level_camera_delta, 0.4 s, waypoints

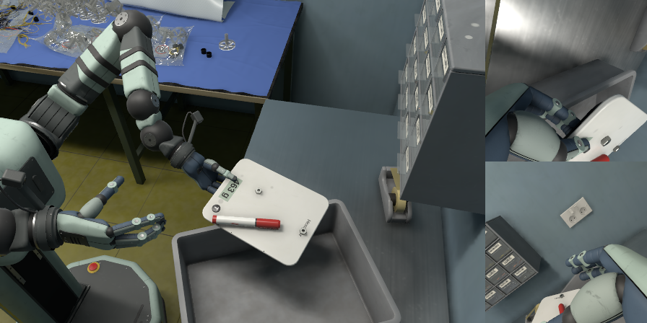R -183 480 373, 68 7 73, 72 13 -69, 81, tips 13 -10 103, 18 89 104, 3 90 105, -11 90 102. L -49 666 558, 82 -14 -55, -18 -98 -2, 9, tips 13 -24 105, 19 -45 106, 6 -46 105, -11 -46 102. Camera 863, -3 73 68, 100 5 0

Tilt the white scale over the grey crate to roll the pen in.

R500500500 L500495500507500498491t503466484i498515493m497507498r501504499
